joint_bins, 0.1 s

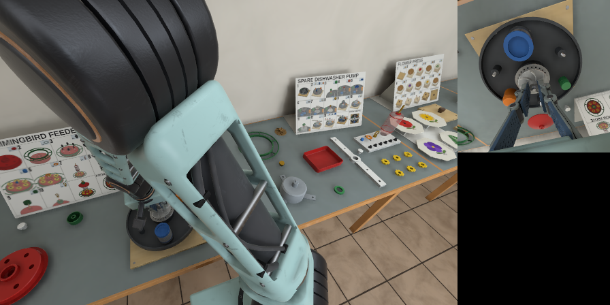R joints -55 23 -18 129 -14 17 51, 395 229 128, 29 0 -96, -1 100 -1, 19. Torso joints 439. Base. Camera -3 110 727, 67 -22 -71, -31 -95 0

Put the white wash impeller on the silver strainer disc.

128 128 128 128 128 128 128 53 128 128 128 128
